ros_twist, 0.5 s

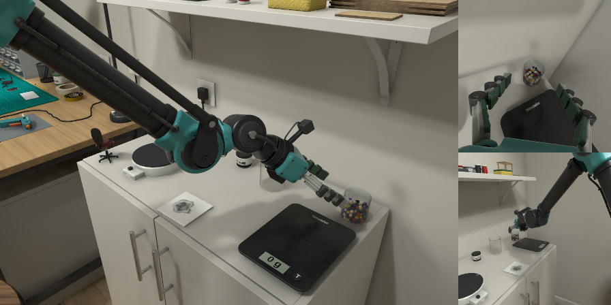R 464 -803 96, 10 -80 -59, -99 -12 0, 96. Camera -173 -559 540, 88 -2 -48, -3 -100 -1

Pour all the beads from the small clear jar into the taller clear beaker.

twist: {linear: {x: 0.005, y: -0.012, z: -0.011}, angular: {x: -0.01, y: 0.00, z: 0.01}}
gripper: {position: 0.096}
